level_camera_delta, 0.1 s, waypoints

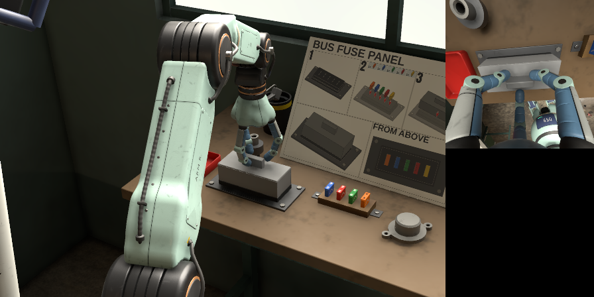R 26 779 1273, 0 100 -2, 38 -1 -93, 39, tips 0 -27 147, 24 14 147, -24 14 147. Base. Camera 866, -3 51 86, 100 6 0

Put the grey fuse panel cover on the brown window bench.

R500506500501500500492t500506500i495497500m505497500 B500500500
